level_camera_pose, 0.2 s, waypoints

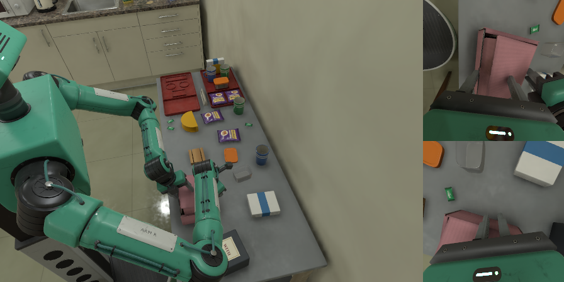R -22 975 610, 21 96 16, 61 0 -79, 20. L -167 940 590, 32 94 10, 92 -34 19, 68. Base. Camera 1045, -4 73 68, 100 5 0
R495744403521596516561500421020 L458735398532594510592466519068 B500500500

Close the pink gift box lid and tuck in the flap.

L457738397532594510592467519068
